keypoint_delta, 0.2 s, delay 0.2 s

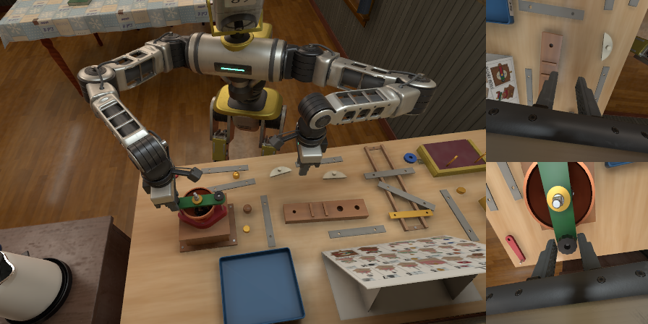R -213 623 316, 0 100 -1, 18 -1 -98, 33. L 138 606 406, 0 100 0, -1 0 100, 29. Base. Camera 827, -4 82 57, 100 4 0

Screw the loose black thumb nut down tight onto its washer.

R500500500462500473536500527 L500500500 B500500500
